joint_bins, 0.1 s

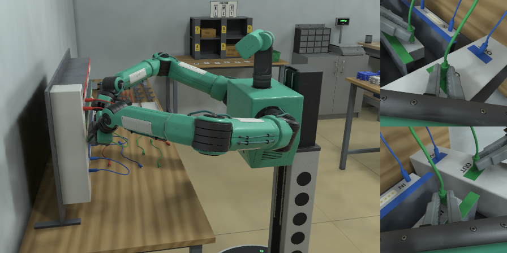R joints 111 35 -107 92 -65 36 -122, 712 -46 296, 39 66 -64, -1 70 71, 12. L joints 110 39 -105 93 -67 36 -122, 713 76 296, 42 -65 -63, 0 69 -72, 11. Torso joints 561. Base. Camera 630 1465 822, -18 -92 -33, -98 19 0

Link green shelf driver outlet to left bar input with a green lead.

126 127 129 124 129 129 125 1 126 127 129 124 130 129 124 1 128 128 128 128
